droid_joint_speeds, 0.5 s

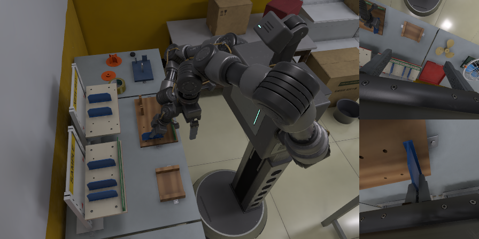R joints 35 50 -79 112 -30 -63 116, 444 -297 54, 50 -7 -87, 13 99 0, 2. L joints 148 5 -113 113 -49 47 -157, 386 31 552, 0 0 -100, 0 100 0, 110. Torso joints 887. Base. Camera 612 548 1287, -22 -57 -79, -94 33 3

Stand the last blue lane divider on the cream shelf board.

[0.43, 0.08, 0.33, 0.17, -1.25, 0.34, 0.89, 1.00, 0.00, 0.00, 0.00, 0.00, 0.00, 0.00, 0.00, 0.00, 0.000, 0.000, 0.000, 0.000]
